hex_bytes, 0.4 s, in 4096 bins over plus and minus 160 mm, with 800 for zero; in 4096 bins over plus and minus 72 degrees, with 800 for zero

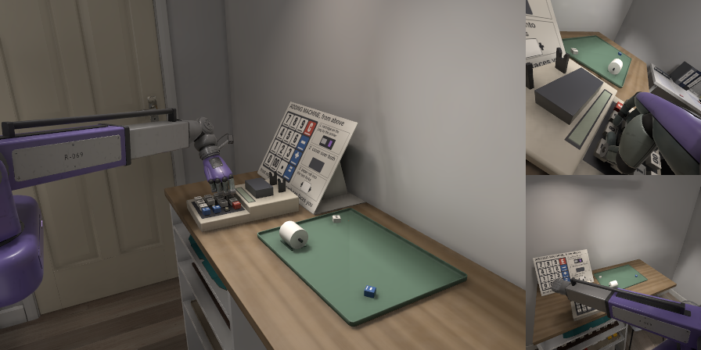R -124 511 1207, 14 99 5, 39 -1 -92, 0, tips 19 32 105, 18 62 105, 7 33 70, -8 29 65, -17 31 57. Base. Camera 558, -1 34 94, 100 4 0

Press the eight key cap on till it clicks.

80D7DA7A88277FE7FEEA47FC7B48077F985180180181086D8017FF8247F380682F800800800
